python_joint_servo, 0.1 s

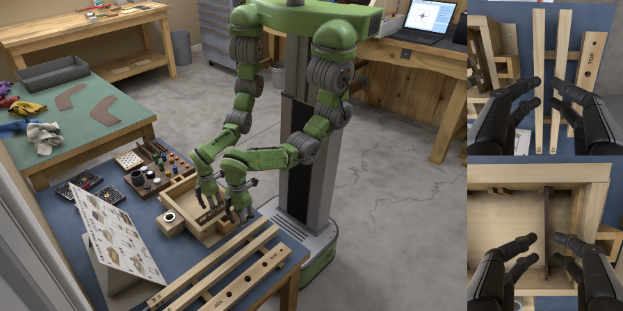R joints -23 -6 43 66 47 -130 -21, 462 -32 729, -1 0 -100, -1 100 0, 22, tips 18 -19 147, 18 19 146, -18 19 147, -18 -19 147. L joints -4 -16 63 66 62 -150 -24, 479 167 819, 0 0 -100, 1 100 0, 12, tips 18 14 147, 18 -14 146, -18 -14 146, -18 14 146. Torso joints 645. Base. Camera 960 762 1663, -50 -63 -60, -75 66 -6
right.servo_j([-0.407, -0.103, 0.746, 1.146, 0.819, -2.262, -0.360])
right.gripper.move(0.022)
right.move_thumb(0.018, -0.019, 0.147)
right.move_index(0.018, 0.019, 0.146)
right.move_middle(-0.018, 0.019, 0.147)
right.move_ring(-0.018, -0.019, 0.147)
left.servo_j([-0.077, -0.272, 1.107, 1.146, 1.074, -2.612, -0.426])
left.gripper.move(0.012)
left.move_thumb(0.018, 0.014, 0.147)
left.move_index(0.018, -0.014, 0.146)
left.move_middle(-0.018, -0.014, 0.146)
left.move_ring(-0.018, 0.014, 0.146)
torso.move(0.645)
base.move(0.000, 0.000, 0.000)

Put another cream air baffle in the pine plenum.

right.servo_j([-0.364, -0.147, 0.909, 1.119, 0.951, -2.445, -0.222])
left.gripper.move(0.013)
left.move_index(0.018, -0.014, 0.147)
left.move_middle(-0.018, -0.014, 0.147)
left.move_ring(-0.018, 0.014, 0.147)
